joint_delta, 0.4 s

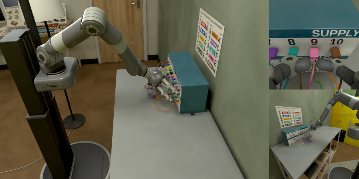R joints 34 54 37 116 27 -50 67, 759 -27 158, 85 -4 -53, -7 -100 -4, 8, tips 0 -17 157, 30 125 157, 0 14 160, -30 125 157. Torso joints 890. Base. Camera 477 -1133 893, 3 83 -55, 100 -7 -5

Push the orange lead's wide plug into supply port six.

R498508498492498500499501t500500501i500500501m500501500r500501500
